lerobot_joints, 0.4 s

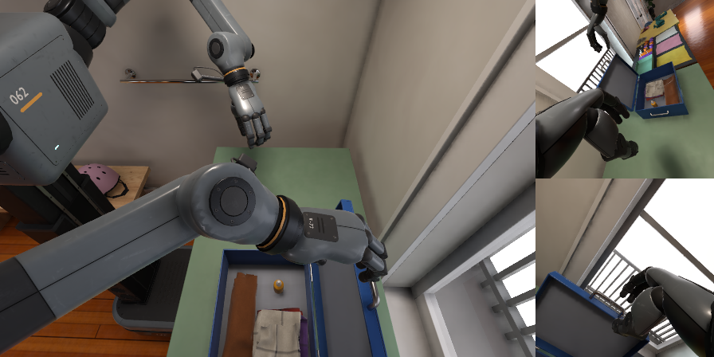R joints 60 82 -61 111 49 -50 60, 676 -280 455, 26 1 -97, 97 2 26, 40, tips 17 19 123, 26 75 125, 6 75 124, -15 75 121. L joints 106 79 -122 115 -51 18 146, 498 92 366, 6 -7 -100, -54 84 -9, 44, tips 16 -16 124, 26 -77 125, 6 -77 125, -15 -77 121. Torso joints 816. Base. Camera 585 -450 825, -5 65 -76, 100 5 -2
{"right_j1.pos": 60.3, "right_j2.pos": 82.1, "right_j3.pos": -60.9, "right_j4.pos": 111.2, "right_j5.pos": 48.6, "right_j6.pos": -49.7, "right_j7.pos": 60.2, "right_grip.pos": 42, "right_thumb_x.pos": 16.5, "right_thumb_y.pos": 18.8, "right_thumb_z.pos": 123.3, "right_index_x.pos": 26.1, "right_index_y.pos": 75.2, "right_index_z.pos": 124.8, "right_middle_x.pos": 5.6, "right_middle_y.pos": 75.2, "right_middle_z.pos": 124.4, "right_ring_x.pos": -15.1, "right_ring_y.pos": 75.0, "right_ring_z.pos": 120.8, "left_j1.pos": 106.3, "left_j2.pos": 78.8, "left_j3.pos": -122.4, "left_j4.pos": 114.5, "left_j5.pos": -51.4, "left_j6.pos": 17.6, "left_j7.pos": 145.8, "left_grip.pos": 46, "left_thumb_x.pos": 16.5, "left_thumb_y.pos": -16.2, "left_thumb_z.pos": 123.9, "left_index_x.pos": 26.3, "left_index_y.pos": -77.3, "left_index_z.pos": 125.3, "left_middle_x.pos": 5.6, "left_middle_y.pos": -77.0, "left_middle_z.pos": 125.0, "left_ring_x.pos": -15.3, "left_ring_y.pos": -77.2, "left_ring_z.pos": 120.6, "t1.pos": 815.7, "forward.pos": 0.0, "left.pos": 0.0, "turn_left.pos": 0.0}

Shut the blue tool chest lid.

{"right_j1.pos": 59.8, "right_j2.pos": 81.9, "right_j3.pos": -60.9, "right_j4.pos": 111.1, "right_j5.pos": 47.9, "right_j6.pos": -49.4, "right_j7.pos": 60.6, "right_grip.pos": 42, "right_thumb_x.pos": 16.6, "right_thumb_y.pos": 18.6, "right_thumb_z.pos": 123.4, "right_index_x.pos": 26.4, "right_index_y.pos": 75.2, "right_index_z.pos": 124.8, "right_middle_x.pos": 5.6, "right_middle_y.pos": 75.3, "right_middle_z.pos": 124.4, "right_ring_x.pos": -15.4, "right_ring_y.pos": 75.0, "right_ring_z.pos": 120.8, "left_j1.pos": 106.1, "left_j2.pos": 78.7, "left_j3.pos": -122.2, "left_j4.pos": 114.5, "left_j5.pos": -51.7, "left_j6.pos": 17.6, "left_j7.pos": 146.0, "left_grip.pos": 47, "left_thumb_x.pos": 16.6, "left_thumb_y.pos": -16.2, "left_thumb_z.pos": 123.9, "left_index_x.pos": 26.2, "left_index_y.pos": -77.3, "left_index_z.pos": 125.2, "left_middle_x.pos": 5.6, "left_middle_y.pos": -77.1, "left_middle_z.pos": 125.0, "left_ring_x.pos": -15.4, "left_ring_y.pos": -76.6, "left_ring_z.pos": 120.6, "t1.pos": 820.9, "forward.pos": -0.1, "left.pos": 0.0, "turn_left.pos": 0.0}
